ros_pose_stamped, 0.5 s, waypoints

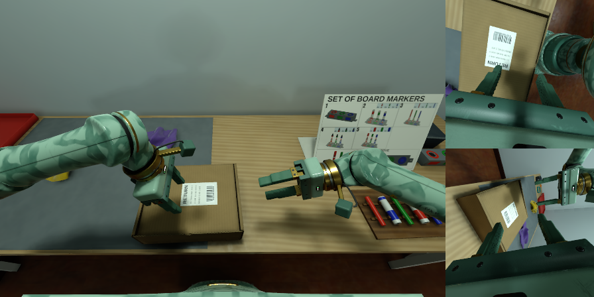R 335 -110 227, -4 92 -38, -1 38 93, 66. L 324 110 219, 0 -26 -97, -100 -4 1, 66. Base. Head 0 50. Camera 131 0 623, 64 0 -77, 0 -100 0
right_pose: {position: {x: 0.3348, y: -0.1098, z: 0.2265}, orientation: {x: 0.016, y: -0.830, z: -0.557, w: 0.014}}
right_gripper: {position: 0.0663}
left_pose: {position: {x: 0.3243, y: 0.1096, z: 0.2192}, orientation: {x: 0.716, y: -0.685, z: 0.093, w: 0.094}}
left_gripper: {position: 0.0660}
base: {forward: 0.0000, left: 0.0000, turn_left: 0.000}
head: {pan: -0.001, tilt: 0.874}

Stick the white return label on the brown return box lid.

finished: true
